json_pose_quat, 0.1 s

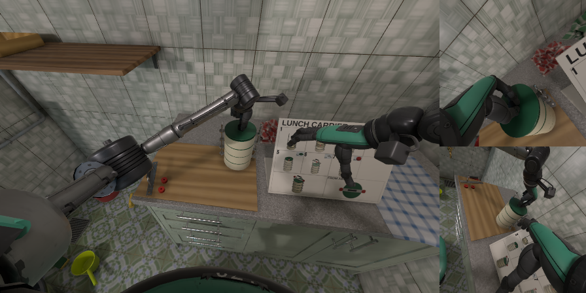R 376 -198 1182, 0 0 -100, 73 68 0, 96, tips 15 -33 109, 21 126 110, 3 127 111, -13 127 108, -30 122 87. L 580 -8 1128, 3 1 -100, -100 -1 -3, 7, tips 14 -33 124, 23 -47 123, 6 -64 126, -10 -43 56, -22 -42 51. Base. Head 8 45. Camera 81 11 1506, 70 10 -71, 14 -99 0
{"right": {"position": [0.376, -0.198, 1.182], "rotation": [0.001, 0.399, 0.917, -0.001], "gripper": 0.096, "thumb": [0.015, -0.033, 0.109], "index": [0.021, 0.126, 0.110], "middle": [0.003, 0.127, 0.111], "ring": [-0.013, 0.127, 0.108], "little": [-0.030, 0.122, 0.087]}, "left": {"position": [0.580, -0.008, 1.128], "rotation": [0.015, -0.710, 0.704, -0.005], "gripper": 0.007, "thumb": [0.014, -0.033, 0.124], "index": [0.023, -0.047, 0.123], "middle": [0.006, -0.064, 0.126], "ring": [-0.010, -0.043, 0.056], "little": [-0.022, -0.042, 0.051]}, "base": [0.000, 0.000, 0.000], "head": [0.142, 0.784]}

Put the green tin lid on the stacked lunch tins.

{"right": {"thumb": [0.015, -0.033, 0.110], "index": [0.021, 0.127, 0.110], "middle": [0.004, 0.127, 0.111], "little": [-0.030, 0.123, 0.087]}, "left": {"position": [0.581, -0.008, 1.125], "gripper": 0.000, "thumb": [0.014, -0.052, 0.117], "index": [0.022, -0.046, 0.123], "middle": [0.005, -0.046, 0.118], "little": [-0.021, -0.041, 0.051]}}
